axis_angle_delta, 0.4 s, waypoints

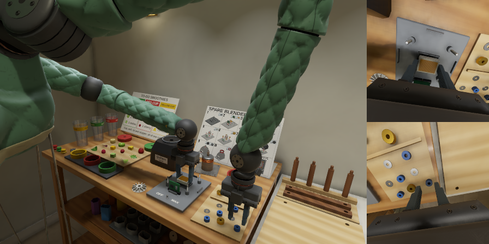R 269 -684 54, 0 0 -100, -31 -95 0, 33. L 448 -462 51, 0 0 -100, -31 -95 1, 49. Base. Camera -314 -654 524, 93 25 -28, 27 -96 3

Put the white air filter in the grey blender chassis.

right position: 0.0 0.0 0.0
left position: 0.0 -0.1 -1.0; rotation: 0.73 -0.03 -0.68 0.7; gripper: 4.6
base: 0.0 0.0 0.0
